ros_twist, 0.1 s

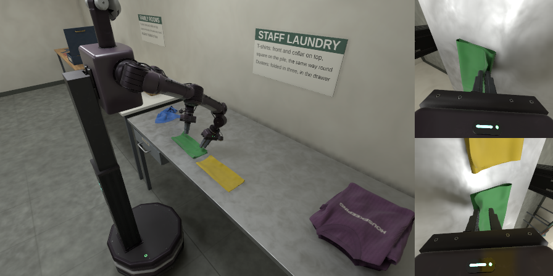R 460 -111 842, -43 31 -85, -89 0 45, 22. L 467 105 841, -43 -31 -85, 89 0 -45, 5. Base. Camera -227 -1152 1693, 48 69 -54, 81 -59 -4

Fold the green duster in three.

right_twist: {linear: {x: 0.016, y: -0.014, z: 0.041}, angular: {x: -0.04, y: -0.05, z: 0.00}}
right_gripper: {position: 0.031}
left_twist: {linear: {x: 0.014, y: 0.013, z: 0.043}, angular: {x: 0.01, y: -0.04, z: -0.05}}
left_gripper: {position: 0.029}
cmd_vel: {linear: {x: 0.000, y: 0.000}, angular: {z: 0.00}}
